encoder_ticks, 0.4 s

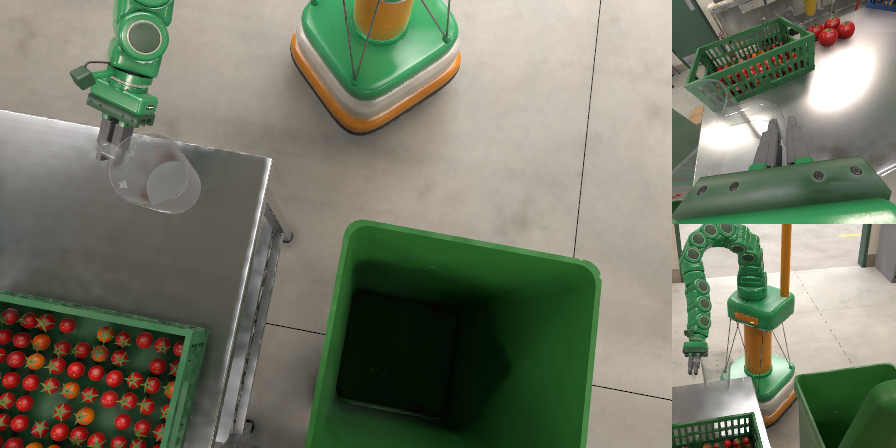R joints -28 11 32 27 -16 -7 134, 792 224 137, 75 44 -49, 48 -87 -5, 13. Camera 630 661 983, -10 -14 -98, -82 57 0
1731,2178,2407,2361,1866,1969,3568,13

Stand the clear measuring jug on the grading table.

1742,2201,2394,2363,1752,1951,3695,0
